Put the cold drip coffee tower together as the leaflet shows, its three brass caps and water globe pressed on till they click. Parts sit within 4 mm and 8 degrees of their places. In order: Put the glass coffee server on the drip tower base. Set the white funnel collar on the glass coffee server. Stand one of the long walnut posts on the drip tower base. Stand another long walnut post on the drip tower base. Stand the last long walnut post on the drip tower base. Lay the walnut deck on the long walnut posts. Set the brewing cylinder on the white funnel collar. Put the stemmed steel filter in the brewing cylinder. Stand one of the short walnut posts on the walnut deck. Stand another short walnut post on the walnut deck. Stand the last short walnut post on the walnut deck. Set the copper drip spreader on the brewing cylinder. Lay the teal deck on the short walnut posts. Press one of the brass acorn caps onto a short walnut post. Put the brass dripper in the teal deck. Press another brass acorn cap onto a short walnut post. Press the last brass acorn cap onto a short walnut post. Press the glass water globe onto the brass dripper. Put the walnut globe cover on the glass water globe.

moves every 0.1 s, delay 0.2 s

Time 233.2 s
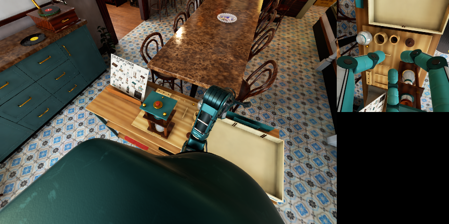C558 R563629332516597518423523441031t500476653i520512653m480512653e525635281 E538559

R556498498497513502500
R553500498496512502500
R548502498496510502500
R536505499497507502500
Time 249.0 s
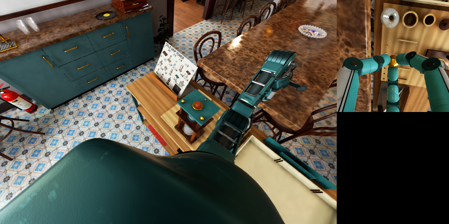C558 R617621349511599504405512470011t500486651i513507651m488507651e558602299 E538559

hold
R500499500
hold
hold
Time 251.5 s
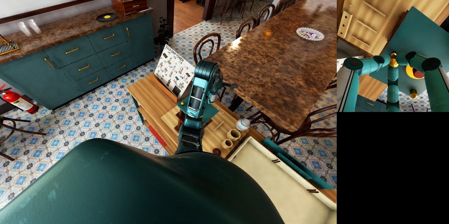C558 R549626349507600505426509434011t500486651i513507651m488507651e523625297 E538559

R500503500
R499506500500500499500
R499508500500499498500
R499508501500499498500
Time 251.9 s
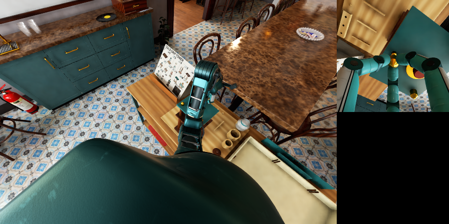C558 R549627349507600505426509434011t500486651i513507651m488507651e522625297 E538559

R499508500
R500507500
R500506500
R500506500
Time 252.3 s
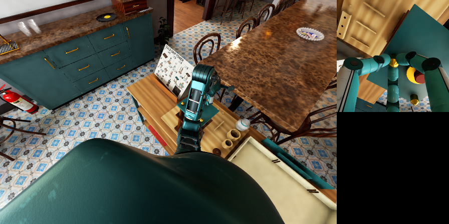C558 R549631349509599505426510433011t500486651i513507651m488507651e521627295 E538559

R500505500
R500502500
hold
hold
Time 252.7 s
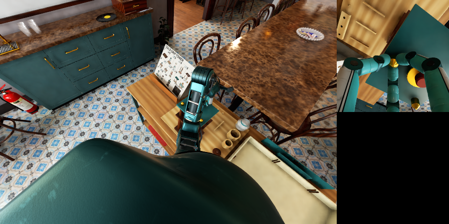C558 R549632349509599506426510433011t500486651i513507651m488507651e521628294 E538559

R500504500t500524485i470482476m531483475
R500508500t500525484i469481474m532482473
R500510499t500526484i468481474m532482473
R500512500i468481474m532482473
R500512501
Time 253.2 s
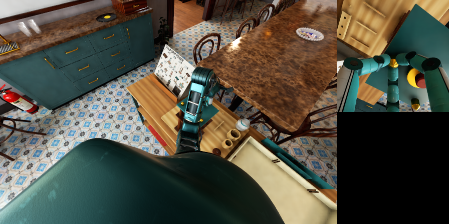C558 R549633350509599506426511433011t500486651i513507650m488507650e521628294 E538559

R500511501
R500508500
R500504500
R500500500
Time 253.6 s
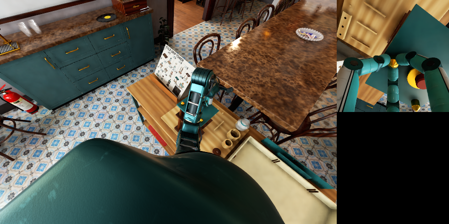C558 R549633350509599507427511433011t500486651i513507650m488507650e521629294 E538559

R500498500
R500496500
R500495500
hold
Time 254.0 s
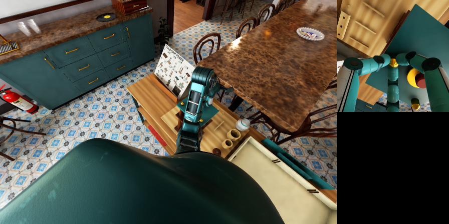C558 R549633349509599505426510433011t500486651i513507650m488507650e521628293 E538559

hold
hold
hold
R500501500
R500503500t500520488i474485481m525485481
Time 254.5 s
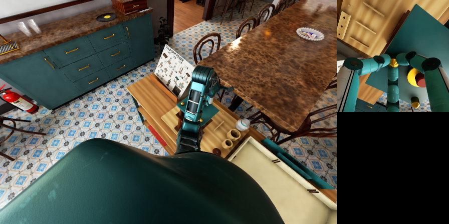C558 R549632349509599505426510433011t500487651i513507651m488507650e521628294 E538559

Rt500507497i490494495m509495495
Rt500499500i501500500m499500500
Rt500499500
Rt500499499i501501499m499500499
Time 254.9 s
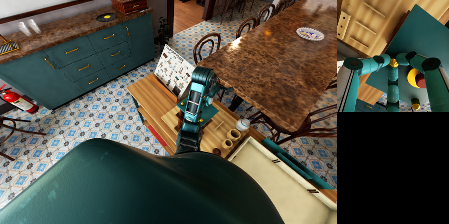C558 R549633349509599505426510433013t500485651i513508651m487507651e521628294 E538559

Rt500499499i501501499m499501499
Rt500494500i505503500m495503500
Rt500492501i507504501m493504501
Ri505503501
Ri503502501m496502501
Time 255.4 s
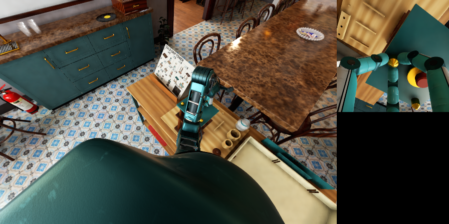C558 R549633349509599505426510433020t500482651i516509651m485509651e521628293 E538559

Rt500499501m498501501
hold
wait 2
R500488499
R503478499500501500500t500497500i502501501m498501500
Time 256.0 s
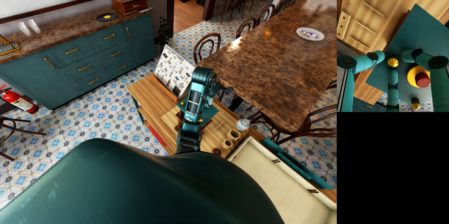C558 R549633349509599505426510433033t500475653i522513652m478513652e521628293 E538559

R518478499500506500500t500491500i507504501m493504500
R536486497501512500500t500486500i512507500m488507500
R549493496501515500500t500484500i515508500m485508500
R555497495502517500500t500483500i516509500m484509500
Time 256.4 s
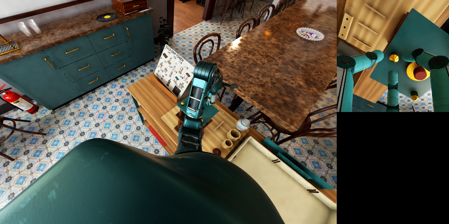C558 R552626349509599505424510435039t500471653i524514653m476514652e523624297 E538559

R556500494502518500500t500486500i513508500m487508500
R556501494503518500500
R556502495503518499500
R556502495503517499500
